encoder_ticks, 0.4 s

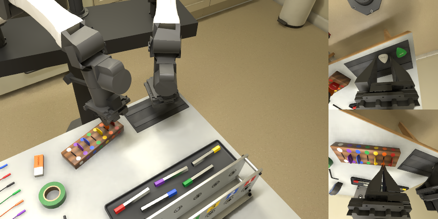R joints 29 56 49 57 91 2, 521 -48 56, 28 14 -95, -44 90 0, 1. L joints 21 48 72 59 90 16, 447 141 18, 1 0 -100, 9 100 0, 36. Camera 1039 -135 709, -58 30 -76, 39 92 6
2374,2686,2604,2696,3079,2073,1,2285,2599,2868,2721,3075,2225,36

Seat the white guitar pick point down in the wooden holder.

2374,2687,2630,2671,3079,2073,0,2285,2599,2867,2721,3075,2224,30
